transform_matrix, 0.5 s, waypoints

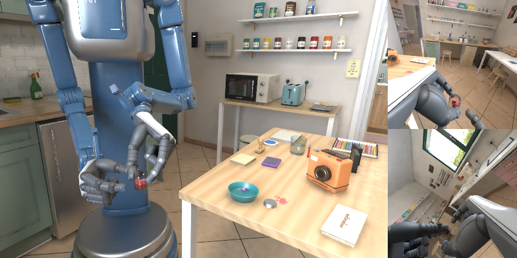R 654 111 910, 49 87 4, 87 -49 0, 36, tips 22 26 176, 21 106 178, 9 62 106, -15 58 94, -31 56 85. L 674 151 933, 56 -33 -76, -50 -87 1, 15, tips 21 -41 176, 22 -91 178, 9 -64 89, -15 -61 79, -31 -60 72. Camera 1284 185 1239, -95 16 -28, 16 99 1
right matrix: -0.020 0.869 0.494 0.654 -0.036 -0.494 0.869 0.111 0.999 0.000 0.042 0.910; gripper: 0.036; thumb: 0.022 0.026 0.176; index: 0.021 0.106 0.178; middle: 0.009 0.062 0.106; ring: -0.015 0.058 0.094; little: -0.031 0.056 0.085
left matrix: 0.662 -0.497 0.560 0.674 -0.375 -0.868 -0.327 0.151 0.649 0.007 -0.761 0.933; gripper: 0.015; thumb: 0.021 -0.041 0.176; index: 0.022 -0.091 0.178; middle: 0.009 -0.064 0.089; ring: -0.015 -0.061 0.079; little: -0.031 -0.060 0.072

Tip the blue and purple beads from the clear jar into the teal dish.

right matrix: -0.020 0.869 0.494 0.669 -0.036 -0.494 0.869 0.133 0.999 0.000 0.042 0.908; gripper: 0.029; thumb: 0.022 0.031 0.176; index: 0.021 0.101 0.178; little: -0.030 0.056 0.084
left matrix: 0.663 -0.498 0.560 0.674 -0.376 -0.867 -0.327 0.151 0.648 0.006 -0.762 0.933; gripper: 0.000; thumb: 0.023 -0.060 0.171; index: 0.024 -0.073 0.173; middle: 0.009 -0.063 0.089; ring: -0.014 -0.061 0.079; little: -0.031 -0.059 0.072
